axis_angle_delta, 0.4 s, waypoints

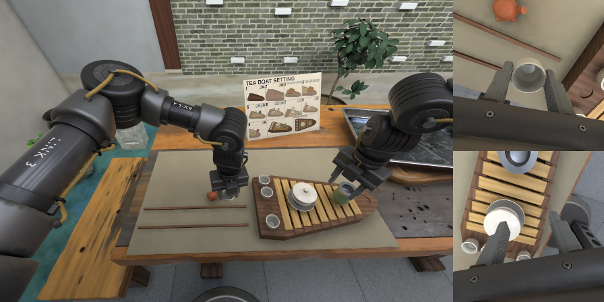R 428 -330 202, 0 1 -100, -84 -55 -1, 55. L 448 3 111, 0 0 -100, 23 -97 0, 43. Base. Head 1 46. Camera 130 2 659, 69 2 -72, 3 -100 0

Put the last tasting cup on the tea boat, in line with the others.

right position: -2.9 -9.9 2.8; rotation: -0.05 0.03 -1.00 10.5
left position: -1.7 -13.3 1.2; rotation: -0.82 -0.57 -0.05 0.2; gripper: 3.7
head: -0.1 0.0
